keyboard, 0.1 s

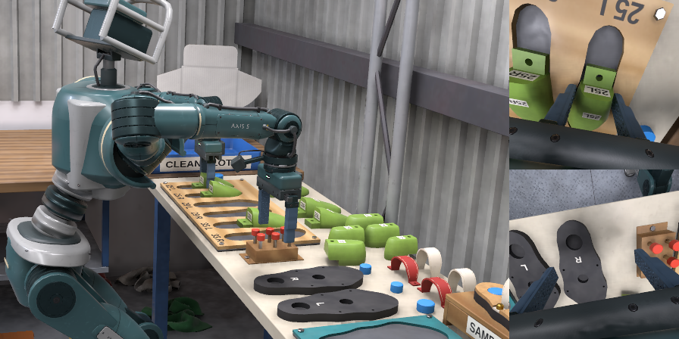R 71 517 1589, 0 100 1, -41 0 91, 110. L -101 604 2236, 1 100 0, -34 0 94, 51. Base. Camera 633, 1 24 97, 100 -5 0

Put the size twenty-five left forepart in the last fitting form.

L> z15
